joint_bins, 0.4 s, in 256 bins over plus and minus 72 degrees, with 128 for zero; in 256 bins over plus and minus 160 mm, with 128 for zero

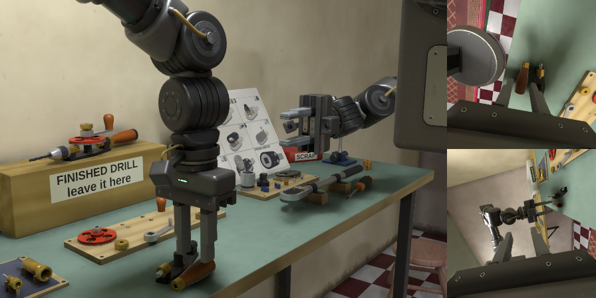R joints 68 53 -106 117 11 27 -31, 432 -79 896, 0 100 0, 0 0 -100, 38. L joints 100 21 -125 125 -59 -10 101, 415 176 756, 0 0 -100, 100 5 0, 34. Torso joints 636. Camera -28 627 1033, 64 -74 -20, -76 -65 0

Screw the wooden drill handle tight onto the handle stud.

128 128 128 128 128 128 128 87 126 128 127 126 129 127 127 79 128
